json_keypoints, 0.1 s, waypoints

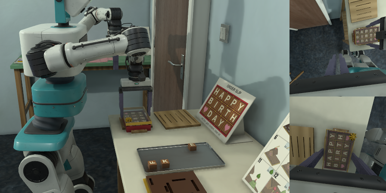R 357 44 49, 0 0 -100, -99 -16 0, 113. L 260 260 218, 0 0 -100, 16 -99 0, 14. Base. Camera 335 -1200 562, 5 94 -33, 100 -5 2
{"right": {"points": [357.5, 43.4, 168.5, 423.4, 54.3, 48.6, 291.5, 33.6, 48.5]}, "left": {"points": [259.5, 259.5, 338.0, 262.5, 243.2, 218.0, 257.1, 276.2, 218.0]}, "base": [0.0, 0.0, 0.000]}

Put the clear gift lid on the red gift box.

{"right": {"points": [357.2, 42.5, 163.0, 421.4, 53.1, 43.0, 293.1, 32.9, 42.9]}, "left": {"points": [259.7, 259.3, 338.1, 262.6, 242.8, 218.1, 257.6, 275.9, 218.1]}, "base": [0.1, 0.0, 0.000]}
